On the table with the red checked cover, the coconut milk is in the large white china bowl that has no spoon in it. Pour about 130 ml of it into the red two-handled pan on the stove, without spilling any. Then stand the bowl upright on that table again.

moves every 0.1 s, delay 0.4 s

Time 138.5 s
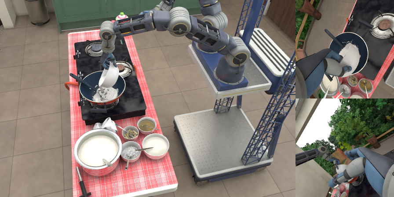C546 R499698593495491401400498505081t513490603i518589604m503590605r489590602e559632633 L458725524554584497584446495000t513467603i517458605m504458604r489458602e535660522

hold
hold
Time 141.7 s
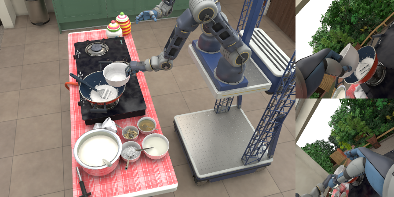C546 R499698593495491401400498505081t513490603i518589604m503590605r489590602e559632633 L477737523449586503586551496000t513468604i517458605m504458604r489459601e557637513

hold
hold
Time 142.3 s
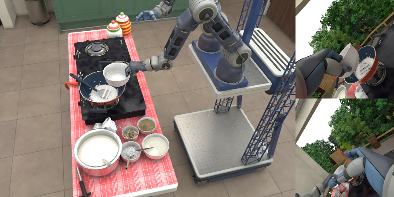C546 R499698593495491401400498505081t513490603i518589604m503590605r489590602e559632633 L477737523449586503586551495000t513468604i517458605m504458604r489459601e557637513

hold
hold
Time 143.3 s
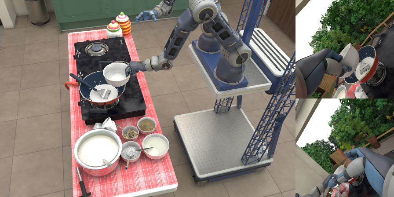C546 R499698593495491401400498505081t513490603i518589604m503590605r489590602e559632633 L477737523449586503586551495000t513468604i517458605m504458604r489459601e557637513

L520499466500493500500
L524499459500491501500
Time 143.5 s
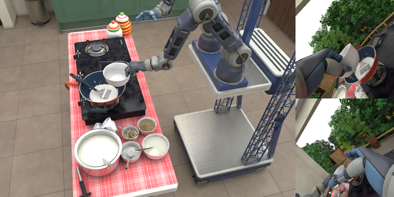C546 R499698593495491401400498505081t513490603i518589604m503590605r489590602e559632633 L477737523449586503586551495000t513468604i517458605m504458604r489459601e557637513

L526498455500490501500
L526498453499491500500
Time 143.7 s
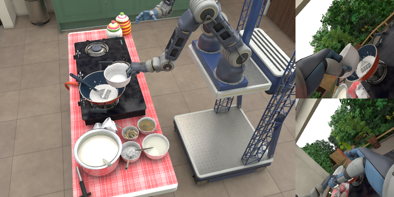C546 R499698593495491401400498505081t513490603i518589604m503590605r489590602e559632633 L479737520448586501586552497000t513468604i517458605m504458604r489459601e558636512

L527501452499490500500
L527503452500490500500
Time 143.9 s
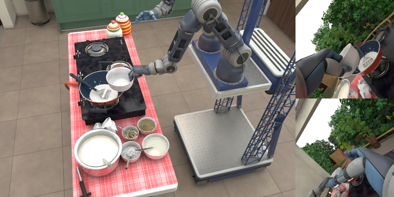C546 R499698593495491401400498505081t513490603i518589604m503590605r489590602e559632633 L483737513449586499586551501000t513468604i517458605m504458604r489459601e560635510

L527505452500490500500
L527507452499490500500
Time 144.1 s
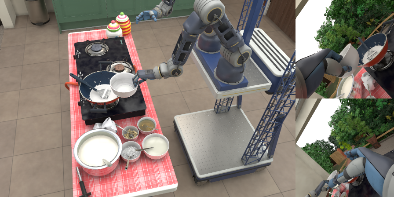C546 R499698593495491401400498505081t513490603i518589604m503590605r489590602e559632633 L488737503449586495585552508000t513468604i517458605m504458604r489459601e563634507

L528510453499490500500
L528512454499490500500
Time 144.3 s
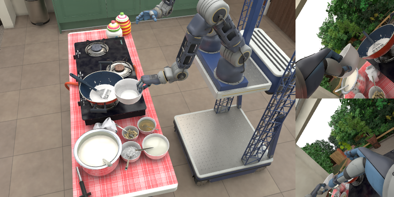C546 R499698593495491401400498505081t513490603i518589604m503590605r489590602e559632633 L494737493450586491585551513000t513468604i517458605m504458604r489459601e566634503

L528514455499490501500
L528516456499491500500
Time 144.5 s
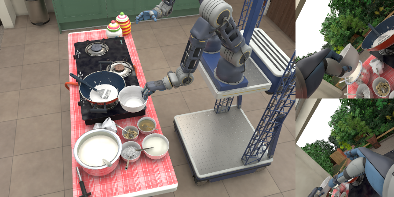C546 R499698593495491401400498505081t513490603i518589604m503590605r489590602e559632633 L500738482451586488584551520000t513468604i517458605m504458604r489459601e568634499

L528519456500491500500
L527520457500491500500
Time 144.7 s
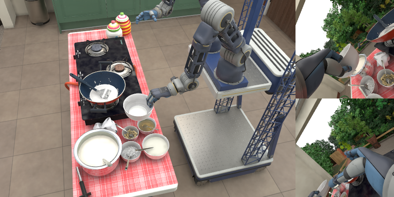C546 R499698593495491401400498505081t513490603i518589604m503590605r489590602e559632633 L505741472452586484583550525000t513468604i517458605m504458604r489459601e569636495

L526521457499491500500
L525522458499491500500
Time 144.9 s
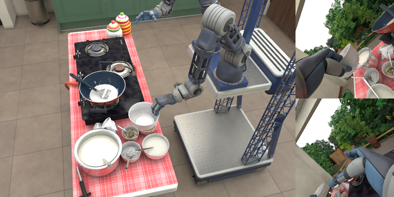C546 R499698593495491401400498505081t513490603i518589604m503590605r489590602e559632633 L511744462453586480580551531000t513468604i517458605m504458604r489459601e569638490

L523527461499491501500
L521532465499492501500
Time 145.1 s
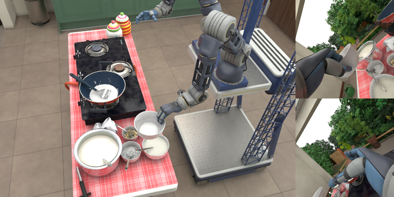C546 R499698593495491401400498505081t513490603i518589604m503590605r489590602e559632633 L517748453455586477578550537000t513468604i517458605m504458604r489459601e570642484

L516536473499494500500
L512539482499496500500
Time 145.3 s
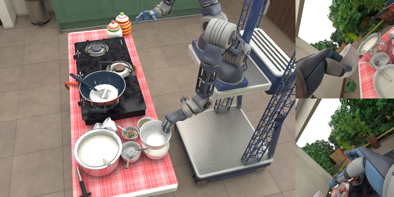C546 R499698593495491401400498505081t513490603i518589604m503590605r489590602e559632633 L523753443457587474576550541000t513468604i517458605m504458604r489459601e571647478

L507542491i497523487m499503499r501504498e488542482
L503543497e488542485
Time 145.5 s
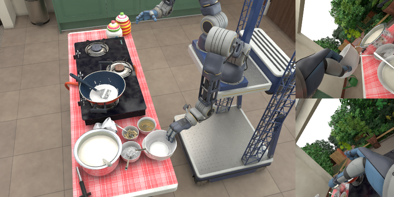C546 R499698593495491401400498505081t513490603i518589604m503590605r489590602e559632633 L528759435459586471573550546000t513468604i517458605m504458604r489459601e571652472

L501541500
L502538500i497522488m500501500
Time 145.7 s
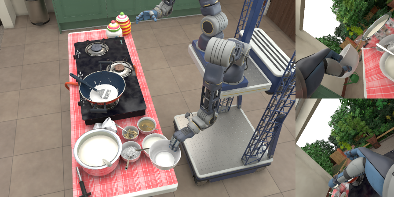C546 R499698593495491401400498505081t513490603i518589604m503590605r489590602e559632633 L531767428460586469571550550000t513468604i517458605m504458604r489459601e570660466

L501530500
L500522501
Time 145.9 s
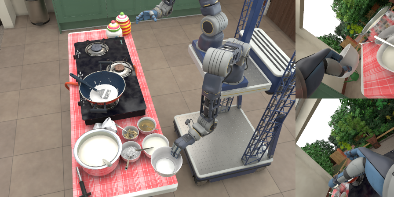C546 R499698593495491401400498505081t513490603i518589604m503590605r489590602e559632633 L533776426461586468570550551000t513468604i518458605m504458604r490459601e568669462

L500515501
L501512501
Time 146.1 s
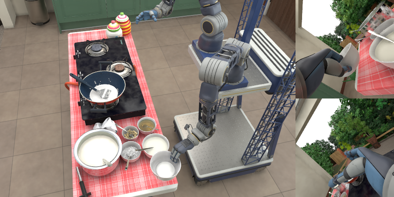C546 R499698593495491401400498505081t513490603i518589604m503590605r489590602e559632633 L533786426461586468570550550000t513468604i518458605m503458605r490458602e567678459

L501510500
L501507500
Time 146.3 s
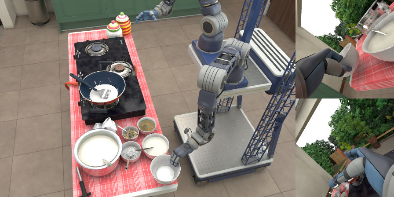C546 R499698593495491401400498505081t513490603i518589604m503590605r489590602e559632633 L533793426461586468570550550000t513468604i518458605m503458605r490458602e566686457

L501504500
L501500500
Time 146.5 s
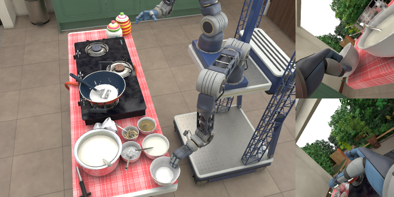C546 R499698593495491401400498505081t513490603i518589604m503590605r489590602e559632633 L533797426461586468570550550000t513468604i518458605m503458605r490458602e565689456

hold
Lt503469482i497523487m500502498r501506497
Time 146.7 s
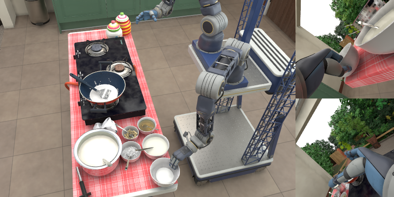C546 R499698593495491401400498505081t513490603i518589604m503590605r489590602e559632633 L533799426461586468570550550000t513468604i518458605m503458605r490458602e565692456

L501499501501500500500t502476488i498518491r501504498
Lt500491497i499506498m500501500r500501499
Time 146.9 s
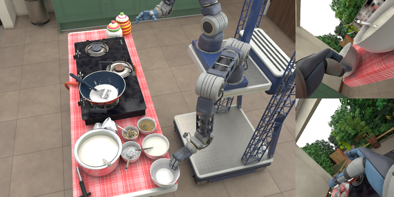C546 R499698593495491401400498505081t513490603i518589604m503590605r489590602e559632633 L533801426461586468570551550000t513468604i518458605m503458605r490458602e565693456

L501499500500500500500t500501500i500499500m500499501r500499500
Lt500503500i500497500m500497501r500497500
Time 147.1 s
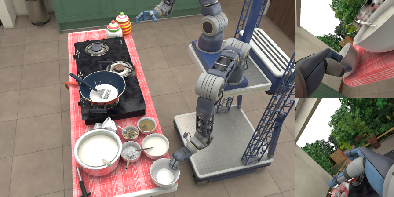C546 R499698593495491401400498505081t513490603i518589604m503590605r489590602e559632633 L533801426461586468570551550000t513467604i518457605m503458605r490458602e565693456

Lt500504500i501493501m500495500r500496500
Lt500513500i500485499m500488500r499486501
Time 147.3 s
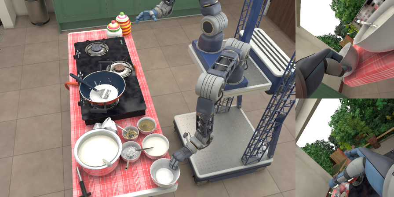C546 R499698593495491401400498505081t513490603i518589604m503590605r489590602e559632633 L533801426461586469570550551000t513467604i518457605m503458605r490458602e565693456

Lt500509501m501488500r500489500
Lt500505500i500493499r500491500
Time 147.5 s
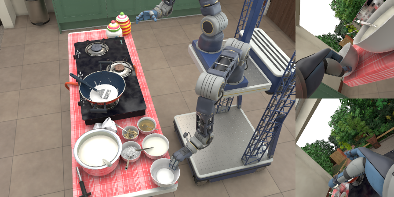C546 R499698593495491401400498505081t513490603i518589604m503590605r489590602e559632633 L533801426461587469570550551000t513469604i518456606m503457605r489457602e565693456

hold
hold
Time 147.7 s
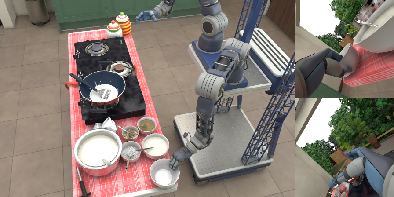C546 R499698593495491401400498505081t513490603i518589604m503590605r489590602e559632633 L533801425461587469570550551004t513471604i518453606m503455606r490455602e565693456

Lt500505500i500496500m500494500r500494500
L501495501t500508500i500492500m500491500r500491500
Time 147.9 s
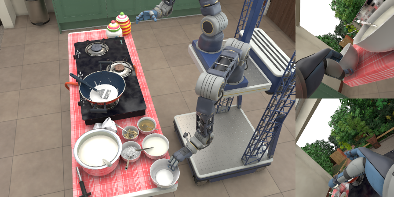C546 R499698593495491401400498505081t513490603i518589604m503590605r489590602e559632633 L533801426461587469570550551020t513478604i518444605m503446605r489446602e565693456

L501490501
L501482501
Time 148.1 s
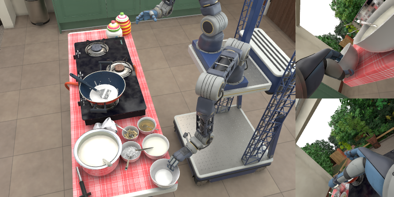C546 R499698593495491401400498505081t513490603i518589604m503590605r489590602e559632633 L533801426461586469570550551023t513479604i518442605m504443606r489443602e565693456

L502475501
L504469502
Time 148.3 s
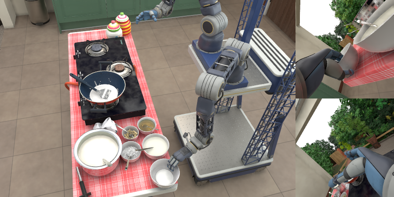C546 R499698593495491401400498505081t513490603i518589604m503590605r489590602e559632633 L533801426461586469570550551025t513480604i518441605m504441606r489441602e565693456

L506467504499500501500t500506501i500495500m500495500r500495500
L511465508498500504500t500511501i500490500m500490500r500490500
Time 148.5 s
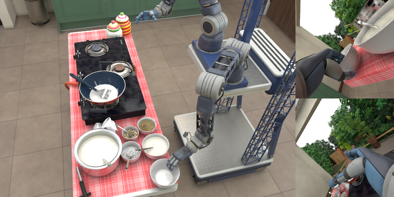C546 R499698593495491401400498505081t513490603i518589604m503590605r489590602e559632633 L533799426461586468570550551037t513485604i518435605m504435606r489435602e565691456

L517464512497500506500t500509500
L522463514496501507500
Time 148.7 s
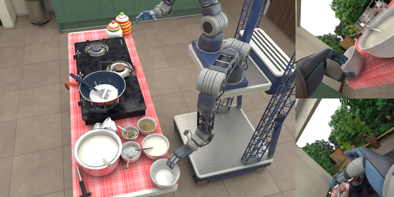C546 R499698593495491401400498505081t513490603i518589604m503590605r489590602e559632633 L533794426461586468570550551039t513486604i518434605m504434606r489434602e566686457

L523464516496501508500
L521468514496501507500
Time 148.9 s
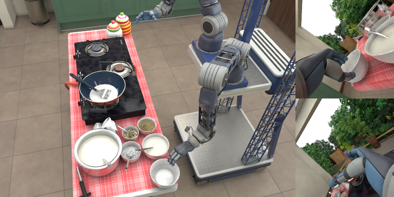C546 R499698593495491401400498505081t513490603i518589604m503590605r489590602e559632633 L534787427461586468570551550042t513488604i518433605m503433606r489433602e567680458

L516475511497501506500
L511483508498500504500
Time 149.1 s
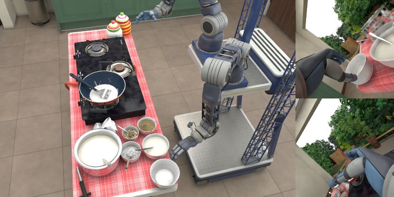C546 R499698593495491401400498505081t513490603i518589604m503590605r489590602e559632633 L537779429457584466568555549056t513495605i518426605m503426606r489425602e570674459

L507490505499500503500
L504495502
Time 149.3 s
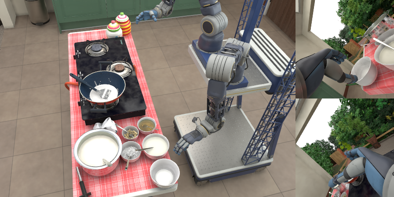C546 R499698593495491401400498505081t513490603i518589604m503590605r489590602e559632633 L542772432452580464565560547059t513497604i518424605m503424606r489424602e573670459

hold
hold
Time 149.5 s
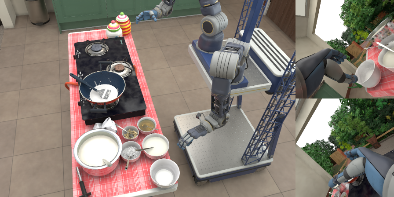C546 R499698593495491401400498505081t513490603i518589604m503590605r489590602e559632633 L545766435449577462563564545060t513497604i518424605m503424606r489424602e576667459

hold
hold
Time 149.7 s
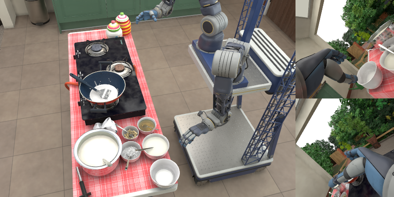C546 R499698593495491401400498505081t513490603i518589604m503590605r489590602e559632633 L547764436447576462561565545060t513497604i518424605m503424606r489424602e577666459

hold
hold
